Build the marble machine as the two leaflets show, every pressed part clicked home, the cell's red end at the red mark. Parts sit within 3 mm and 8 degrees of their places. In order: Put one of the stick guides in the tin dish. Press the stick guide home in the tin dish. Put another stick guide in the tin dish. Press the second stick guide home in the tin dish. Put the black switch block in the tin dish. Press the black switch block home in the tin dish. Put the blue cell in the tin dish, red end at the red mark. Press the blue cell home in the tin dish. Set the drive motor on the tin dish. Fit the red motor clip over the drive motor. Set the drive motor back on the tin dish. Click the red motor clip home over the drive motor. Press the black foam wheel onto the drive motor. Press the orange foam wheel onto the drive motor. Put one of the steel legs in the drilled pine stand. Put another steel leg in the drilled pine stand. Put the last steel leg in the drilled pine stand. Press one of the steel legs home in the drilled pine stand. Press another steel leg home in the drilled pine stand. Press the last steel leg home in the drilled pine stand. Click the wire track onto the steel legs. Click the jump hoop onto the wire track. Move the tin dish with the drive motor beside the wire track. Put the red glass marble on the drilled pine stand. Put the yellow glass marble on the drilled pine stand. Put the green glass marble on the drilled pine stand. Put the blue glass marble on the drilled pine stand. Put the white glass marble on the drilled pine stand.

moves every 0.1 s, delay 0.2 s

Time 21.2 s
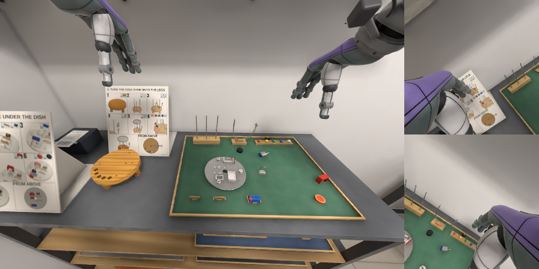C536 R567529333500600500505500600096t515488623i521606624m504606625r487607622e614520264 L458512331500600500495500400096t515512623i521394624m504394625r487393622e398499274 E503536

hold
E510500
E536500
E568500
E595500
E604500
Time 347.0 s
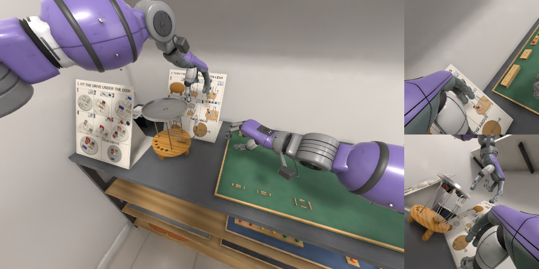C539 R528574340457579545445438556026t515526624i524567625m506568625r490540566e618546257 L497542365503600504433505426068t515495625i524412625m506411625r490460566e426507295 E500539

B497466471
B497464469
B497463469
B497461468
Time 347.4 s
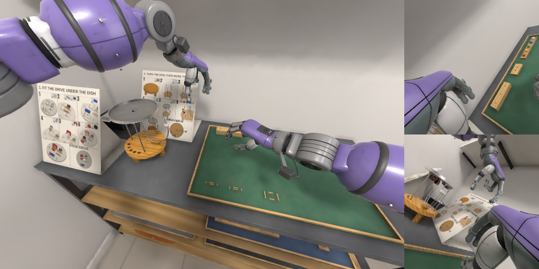C539 R528574340457579545445438556026t515526624i524567625m506568625r490540566e621546255 L497542365503600504433505426068t515495625i524412625m506411625r490460566e429507296 E500539

B498461468
B498462469
B497463469
B497464470
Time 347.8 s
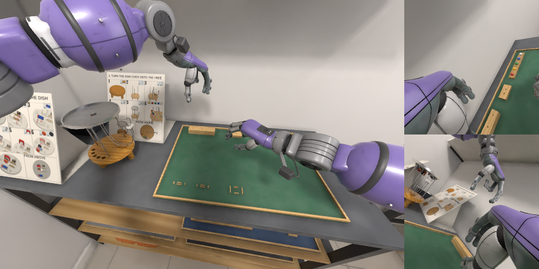C539 R528574340457579545445438556026t515526624i524567625m506568625r490540566e618546257 L497542365503600504433505426068t515495625i524412625m506411625r490460566e426507295 E500539

B497465471
B498467472
B498470474
B498471476
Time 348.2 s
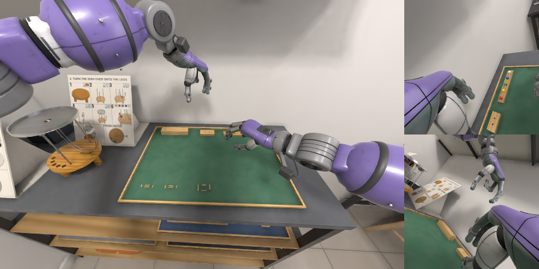C539 R528574340457578545445438556026t515526624i524567625m506568625r490540566e620546256 L497542365503600504433505426068t515495625i524412625m506411625r490460566e428507296 E500539

B498474478
B499477481
B499480483
B499483486
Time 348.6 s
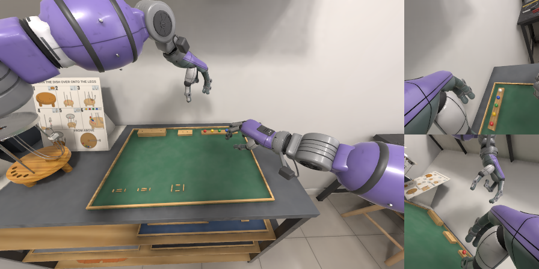C539 R528574340457578545445438556026t515526624i524567625m506568625r490540566e619546256 L497542365502600504433504426068t515495625i524412625m506411625r490460566e427507296 E500539

B499487489
B499491493
B500495496
hold
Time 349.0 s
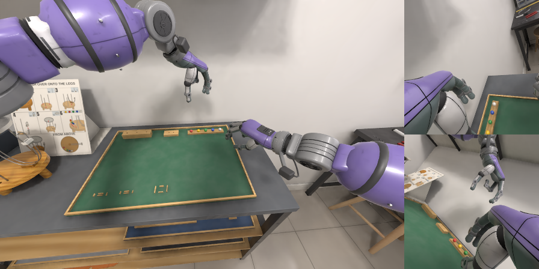C539 R528574340457578545445438556026t515526624i524567625m506568625r490540566e618546257 L497542365502600504433505426068t515495625i524412625m506411625r490460566e426507295 E500539

hold
hold
hold
hold
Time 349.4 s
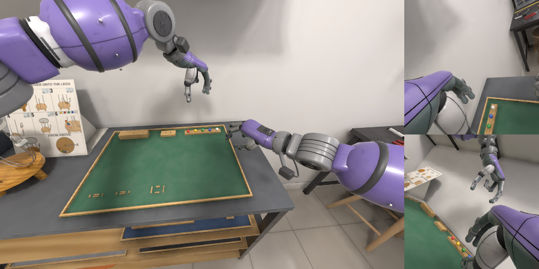C539 R528574340457579545445438556026t515526624i524567625m506568625r490540566e618546257 L497542365503600504433505426068t515495625i524412625m506411625r490460566e426507295 E500539

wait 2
E506499
E527496
E557492
E582489
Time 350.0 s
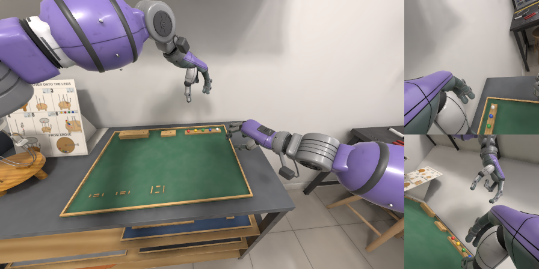C539 R529574340458579545446438557026t515526624i524567625m506568625r490540566e618546255 L499542365503600504432505427068t515495625i524412625m506411625r490460566e427508296 E501539

E590488
E574490
hold
hold
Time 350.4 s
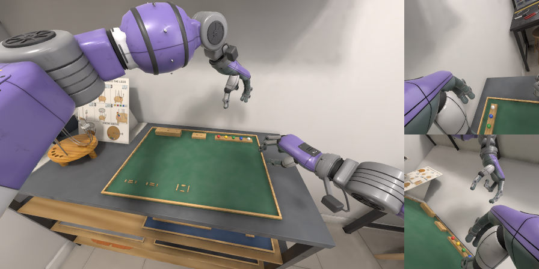C536 R566575322477579557470438573026t515526624i524567625m506568625r490540566e619547211 L547543357504600503410505456068t515495625i524412625m506411625r490460566e455508318 E522536

hold
hold
hold
hold
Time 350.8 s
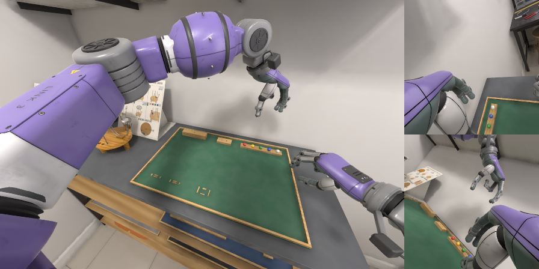C535 R572575317481579559475438575026t515526624i524567625m506568625r490540566e618547203 L556543353504600502407505462068t515495625i524412625m506411625r490460566e461509321 E526536

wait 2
Lt500503500i498496501m500510497
Lt500509500i495490500m499527486
Lt500514499i493486499m500542463
Lt500513499i493488498m500532457
Lt501508498m501516469
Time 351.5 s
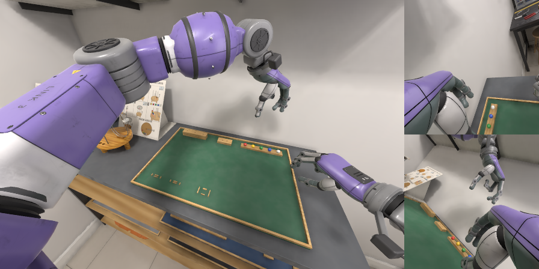C535 R572575317481579559475438575026t515526624i524567625m506568625r490540566e618547203 L556543353504600502407505462068t515507624i518399625m505449600r490460566e461509321 E526536

hold
Lm500501494
Lm500500495
L500504502t500492502i500504501
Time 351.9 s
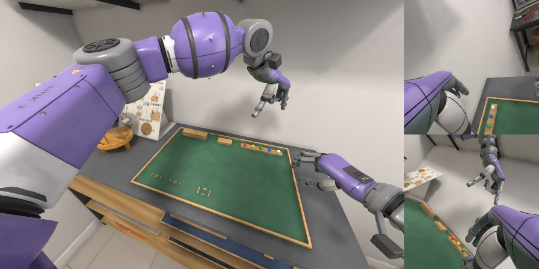C535 R572575317481579559475438575026t515526624i524567625m506568625r490540566e618547203 L556543353504600502407505462071t515512623i515395624m506456578r490460566e461509321 E526536

L499516508500499500500t500487502i500509502
L497532517499497501500t500486501i500511501
L495552528499495501500i500513496
L494566534499495501500i500511492e507531505
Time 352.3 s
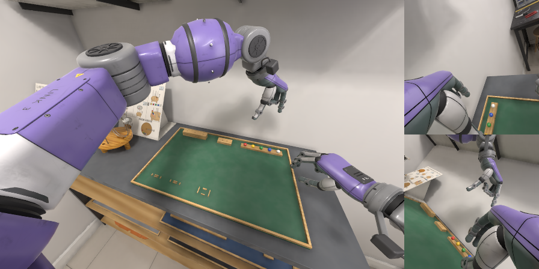C535 R572575317481579559475438575026t515526624i524567625m506568625r490540566e618547203 L555550357503600502408504460056t515501624i515404626m506456574r490460566e462512322 E526535

L493573537499494502500i500511486
L493572536500494502500t499513498i501511486
L494570533500494501500i501511490
L495556526500495501500i502510496
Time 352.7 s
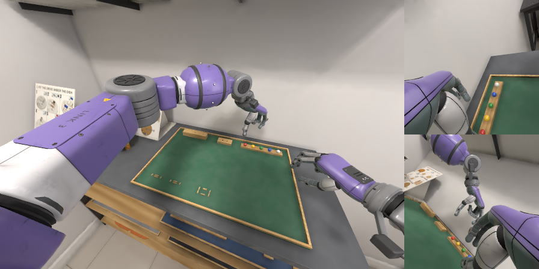C535 R572575317481579559475438575026t515526624i524567625m506568625r490540566e618547203 L552580372501600500412500453045t515499625i515420612m506456574r490460566e467528323 E526535

L497530514i501506499
Li501505500
Lt501499501i500501500
Lt500491502i500504499m500500499r500499499
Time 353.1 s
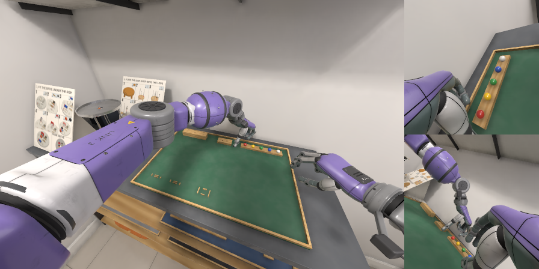C535 R572575317481579559475438575026t515526624i524567625m506568625r490540566e618547203 L551595378500600500414500449049t515508624i517431608m506456574r490460566e472537321 E526536

Lt500497500i500503500m501500500r500499500
Lt500493499m500500501
Lt500493498m500500501r500500501
Lt500491495
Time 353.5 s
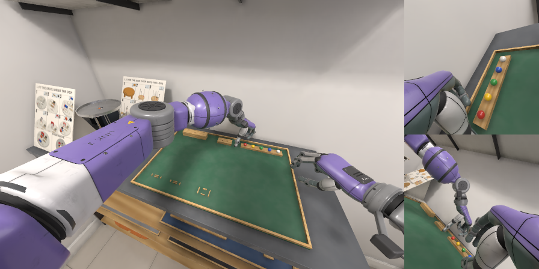C535 R572575317481579559475438575026t515526624i524567625m506568625r490540566e618547203 L551595379500600500414500449042t515502625i517433607m506456574r490459566e472537321 E526536

Lt500491490
Lt501488484
Lt501488486
Lt501490491
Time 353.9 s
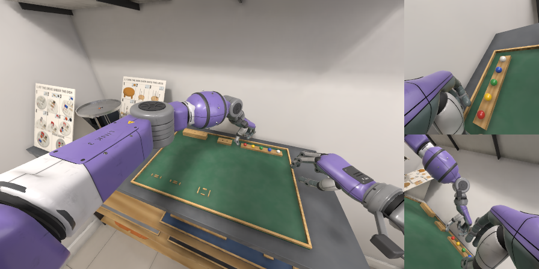C535 R572575317481579559475438575026t515526624i524567625m506568625r490540566e618547203 L551595379500600500414500449026t516486612i517433608m506456574r490459566e472537321 E526536

Lt501491497
Lt500496499
L500501500t500498500
L501504499t500497500
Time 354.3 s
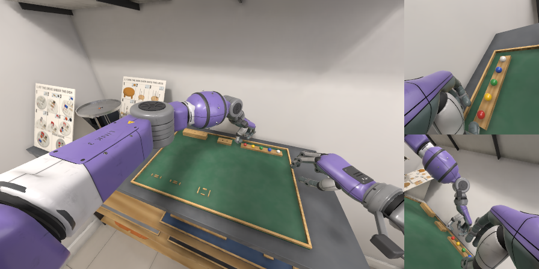C535 R572575317481579559475438575026t515526624i524567625m506568625r490540566e618547203 L551595379500600500414500449017t517477606i517433608m506456574r490459566e472537321 E526536

L501507498t501496500
L502512497t501497499i501504499m500500499r500500499
L502514497t500501500i500500501r500501500e502504499
L502512497t500500501i500499500m500500501
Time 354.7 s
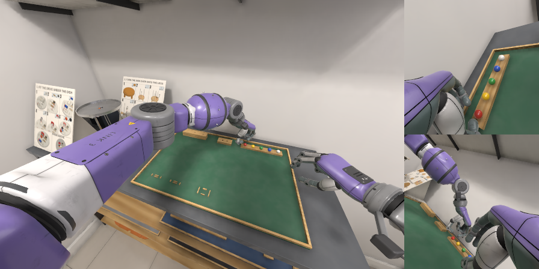C535 R572575317481579559475438575026t515526624i524567625m506568625r490540566e618547203 L551598378500600500414500449013t517473606i518434607m506456574r490459566e473539321 E526536

L501507499t500499500m500500501
hold
Lt500499500r500499500
Lt500499500i500500501
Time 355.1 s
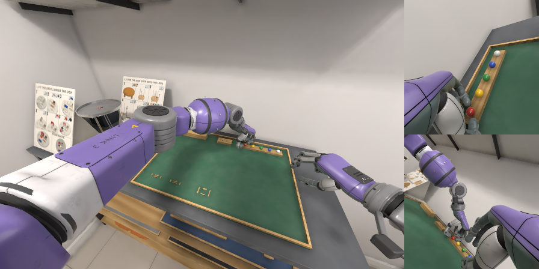C535 R572575317481579559475438575026t515526624i524567625m506568625r490540566e618547203 L552602377500600500414500449012t517473606i518434607m506456574r490460566e473540321 E526536

Lt500495500i500504500
Li500504501
Li500505500
Lt500498500i500504500
Li500505500
Lt500503500
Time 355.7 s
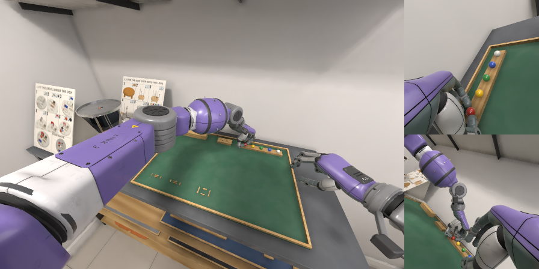C535 R572575317481579559475438575026t515526624i524567625m506568625r490540566e618547203 L552601377500600500414500449005t517468606i518438607m506457574r490459566e473540321 E526536

Lt500501499i500501499
Lt501497498i501502498m500500497r500500497
L499496500t501497499
L500489500t500497499i500503499m500500497r500500497
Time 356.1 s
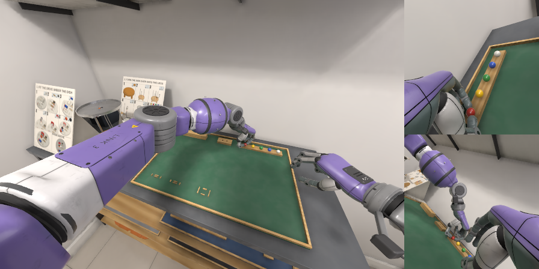C535 R572575317481579559475438575026t515526624i524567625m506568625r490540566e618547203 L552602377500600500414500449005t517469606i518440607m506457574r490459565e473540321 E526536

L500489500m500500497r500500497
L500495500i500504499m500500497r500500497
L500499500t500498499m500500497r500500497
Lt500498499m500500497r500500497
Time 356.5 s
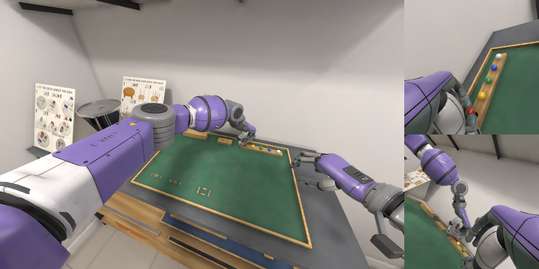C535 R572575317481579559475438574026t515526624i524567625m506568625r490540566e618547203 L551598377500600500414500449003t518467606i518440607m506456570r490459562e472538321 E526535

hold
L498493499m500500497r500499498
L494484498501501500500
L486469496503501500500
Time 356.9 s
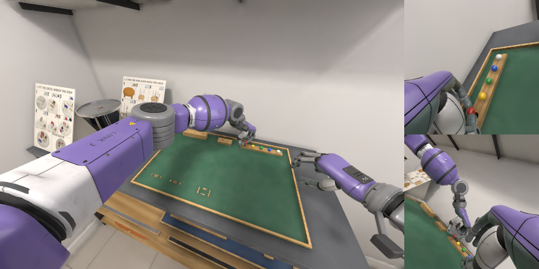C535 R572575317481579559475438575026t515526624i524567625m506568625r490540566e618547203 L551597377500600500414500449003t518467606i518440607m506456566r490459558e472537321 E526536

L479455494504500501500e465470506
L468457490505500502500e457468504
L456468486507501503500e447473500
L445482484509502503500e436483494
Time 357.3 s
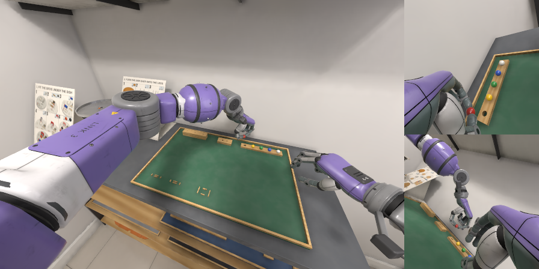C535 R572575317480579559475438575026t515526624i524567625m506568625r490540566e618547203 L544583375499600505414502450003t518467606i518440607m506456565r490458558e457526324 E526536

L437494481510502503500e431491488
L433500479511501504500e430497481
L434501479511501504500e435501476
L434501480511502504500
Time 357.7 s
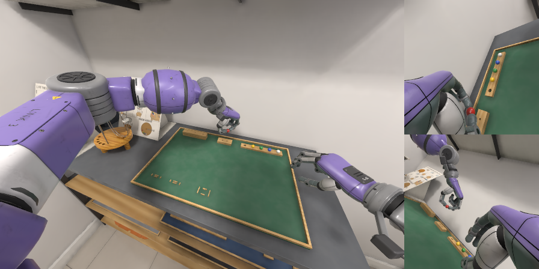C535 R572575317480579559475438575026t515526624i524567625m506568625r490540566e618547203 L516576367494597523412506452003t518467606i518440607m506456565r490458558e428521319 E526536

L434502480510502504500
L432501479511501504500
L432502479511501505500
L433503480511502505500
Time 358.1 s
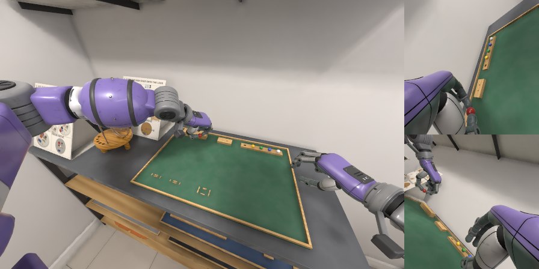C535 R572575317480578559475438574026t515526624i524567625m506568625r490540566e618547203 L487576359490591539411510456003t518467606i518440607m506456565r490458558e401525302 E526536

L434502481511502504500
L434502480511501504500
L432502480511501504500e472515420
L434502480511501504500e482511420
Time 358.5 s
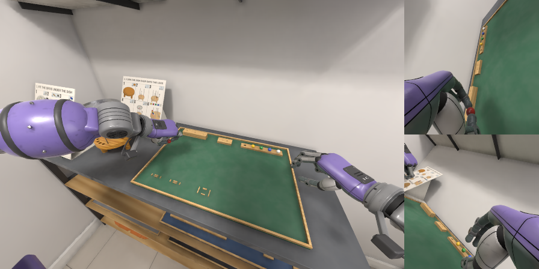C535 R572575317480578559475438574026t515526624i524567625m506568625r490540566e618547203 L461576351487584553409512459003t518467606i518440607m506456565r490458558e381532273 E526536

Re500499500 L435503481511501504500e491498424
L446503485509501503500e497485442
L459502491507501502500e501480465
L470503495505501502500
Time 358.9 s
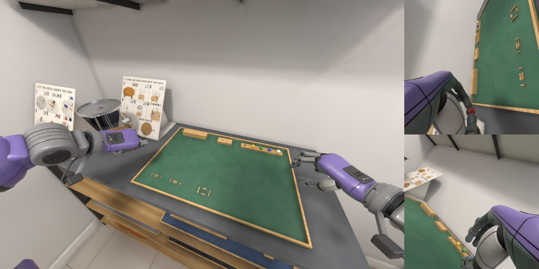C535 R572575317481578559475438574026t515526624i524567625m506568625r490540566e618547203 L431577343484572568408514463003t518467606i518440607m506456565r490458558e376532242 E526535

L472504496504500502500e502479486
L468503497503500503500e502504480
L460503501503500502500e504537476
L454503506503501501500e506550482
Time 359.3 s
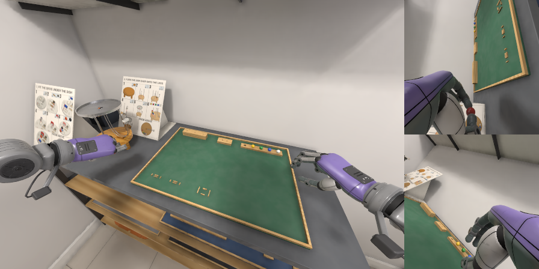C535 R572575317481579559475438575026t515526624i524567625m506568625r490540566e618546203 L419578341482567572408514465003t518467606i518440607m506456565r490458558e377527233 E526536

L448504510503502501500
L443503513503502502500
L443503515502502502500
L448504516502501501500
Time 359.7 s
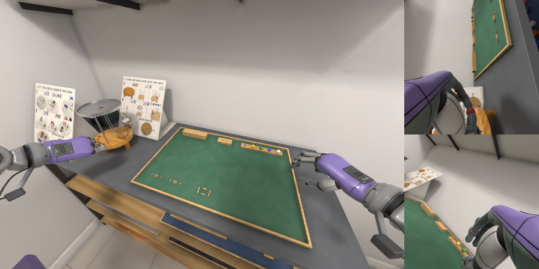C535 R572575317481579559475438575026t515526624i524567625m506568625r490540566e618546203 L395579345483563576407514467003t518467606i518440607m506456565r490458558e380547229 E526536

L462504522502501501500
L480504530502501502500
L493505537
L500506540501500502500
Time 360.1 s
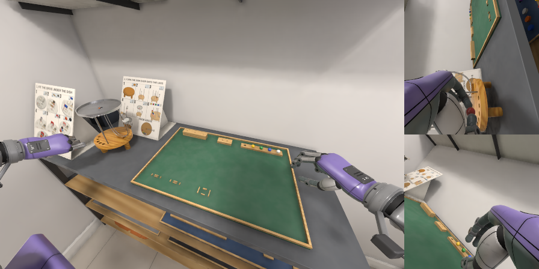C535 R572575317481579559475438574026t515526624i524567625m506568625r490540566e618546203 L379581355484560578405514470003t518467606i518440607m506456565r490458558e380553241 E526535

L501505534502500502500e499491532
L501503525e499488523
L501502513e499491513
Le499495504
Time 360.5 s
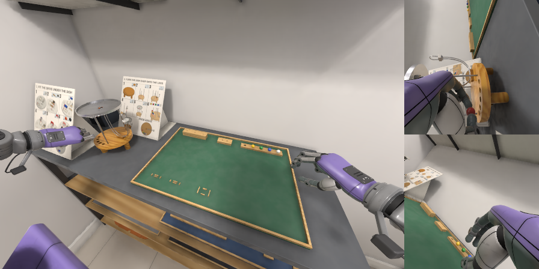C535 R572575317481579559475438575026t515526624i524567625m506568625r490540566e618546203 L379583368484559579405512471003t518467606i518440607m506456565r490458558e380550255 E526536

L500501500
hold
hold
L503501504
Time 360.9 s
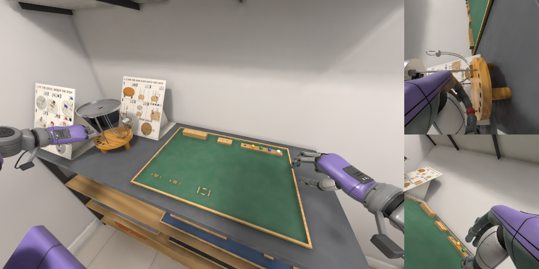C535 R572575317481579559475438575026t515526624i524567625m506568625r490540566e618547203 L379583370483558579405512471003t518467606i518440607m506456565r490458558e379548256 E526535

L507502511
L509505517
L508508521e503494521
L505508518e503494520
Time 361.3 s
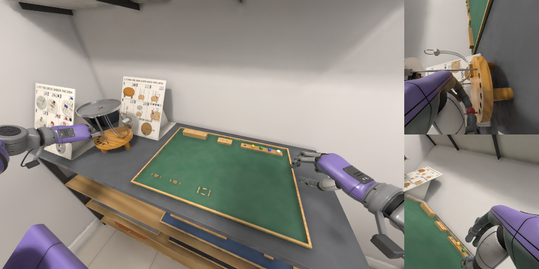C535 R572575317481579559475438575026t515526624i524567625m506568625r490540566e618547203 L382585376483559579405512471003t518467606i518440607m506456565r490458558e380548260 E526536

L501506511t499498499i501505498m500499500r500499500e502495513
L499504504t500499500i501502499e501499506
Lt501500500i500499500m500501500r500501500
Lt501501500m500501500r500501500
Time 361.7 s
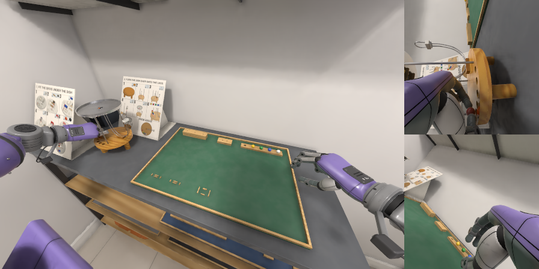C535 R572575317481579559475438575026t515526624i524567625m506568625r490540566e618546203 L382587380483558579405512471004t517467606i519440607m506456565r490458557e381546266 E526536

L500500500t500502500i499498500
Lt500503500
Lt500504500i500497499
Lt500504500i500497500
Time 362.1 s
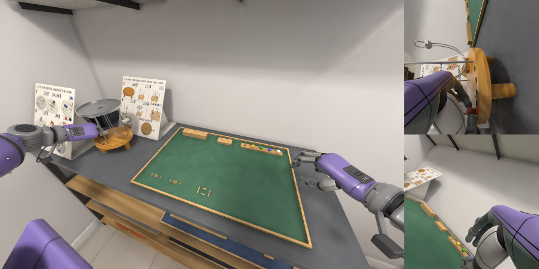C535 R572575317481579559475438575026t515526624i524567625m506568625r490540566e618546203 L382587380483558579405512471006t517469606i518438608m506457565r490459558e381546266 E526536

Lt500504500
hold
hold
hold
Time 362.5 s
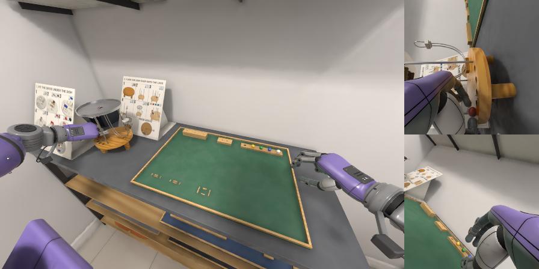C535 R572575317481579559475438575026t515526624i524567625m506568625r490540566e618546203 L382587380483558579405512471012t517473606i518435608m506457565r490459558e381546266 E526536

L501499497
L501496494t501499501
L500493490m500500503r500500502
L498492485t500498500m500500506r500501505
L492493474m500500506r500501506
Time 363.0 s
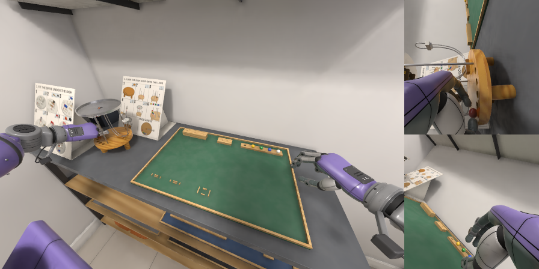C535 R572575317481579559475438575026t515526624i524567625m506568625r490540566e618546203 L382585377483558579405512471011t518473606i518435608m506457565r490459558e380546263 E526536

L488492464499500499500i500499500m500500506r500501506
L491492455
L500492451498499499500
L515493454497498498500
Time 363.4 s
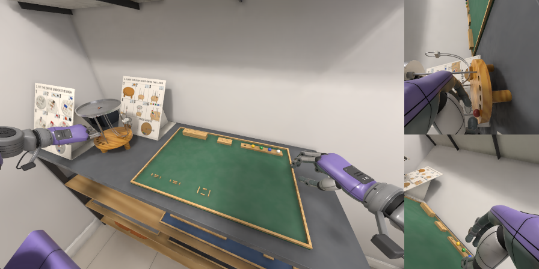C535 R572575317481578559475438574026t515526624i524567625m506568625r490540566e618546203 L379582365483559579405512470010t517471606i518435608m506457572r490460564e378547249 E526536

L532494463497499498500m500499501
L550495473497499498500e500476471
L557496481
L539498490499500499500e499486493
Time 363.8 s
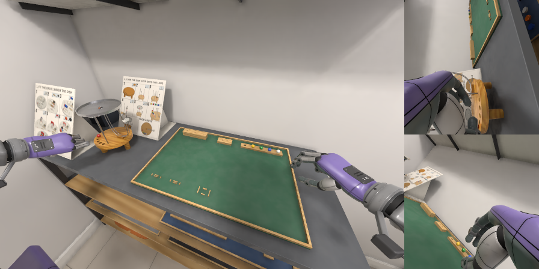C535 R572575317481579559475438574026t515526624i524567625m506568625r490540566e618546203 L392579346482563576406513467011t517471606i518434608m506456574r490460565e378540231 E526536

Le501505497
Le503520497
Lt500501500e504524498
L514499498499500499500i500499500e501506499
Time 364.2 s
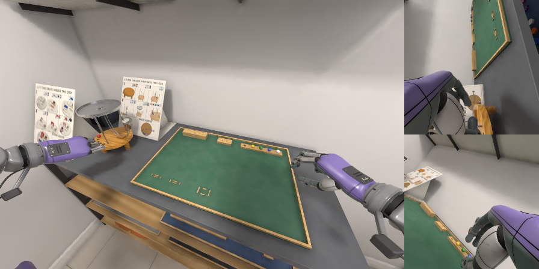C535 R572575317481579559475438575026t515526624i524567625m506568625r490540566e618546203 L401579343482564575407513467011t517471606i518434608m506456574r490460565e379539228 E526535

L537500494497499499500e497482504
L551499493496498499500e493464511
L552500497496499498500e494477520
L547502503495500498500e496504526
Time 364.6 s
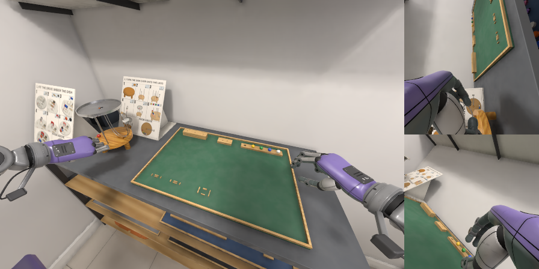C535 R572575317481579559475438575026t515526624i524567625m506568625r490540566e618547203 L412579342482566573407513465012t517472606i518433608m506456574r490460565e378535231 E526536

L545503507494500498500e499522531
L552504512492499497500e501524547
L563506516490498496500e504515566
L568506519489498496500e510496580
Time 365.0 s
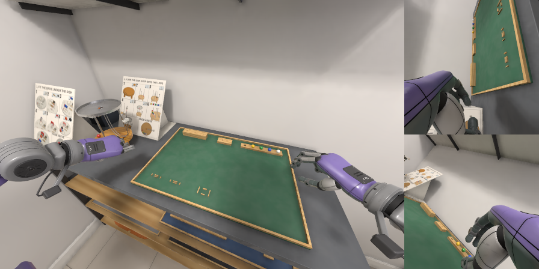C535 R572575317481579559475438575026t515526624i524567625m506568625r490540566e618546203 L436580344484574566408513463012t517472606i518433608m506456574r490460565e377540246 E526536

L568507519488498497500e519475587
L567506519488498497500
L569507518488499496500
L568507518489499496500
